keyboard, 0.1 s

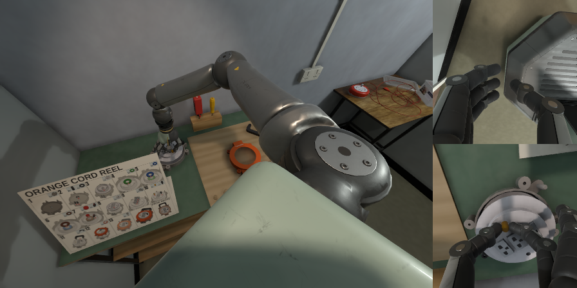R -226 653 475, -5 100 -4, -95 -6 -32, 7, tips 0 -12 145, 23 79 145, 0 12 147, -23 89 140. L -245 1103 -232, 0 100 1, 69 -1 72, 13, tips 0 17 145, 23 -15 147, 0 -15 147, -23 -15 147. Base. Head -46 52. Camera 1538, 0 79 62, 100 0 0

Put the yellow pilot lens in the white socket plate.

R> middle 0 2 0
